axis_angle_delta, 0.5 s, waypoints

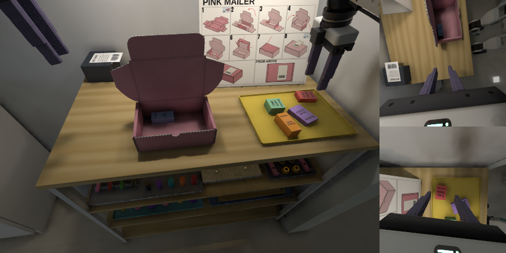R 591 -485 94, -4 -20 -98, -99 16 1, 76. L 573 228 234, -1 -18 -98, -100 2 0, 34. Head -8 48. Camera 148 -11 423, 66 -9 -74, -14 -99 0

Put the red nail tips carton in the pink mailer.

right position: 0.3 -0.5 -6.6; rotation: -0.69 -0.61 0.40 0.3; gripper: 6.6
left position: 0.0 0.0 0.0
head: 0.0 -0.1
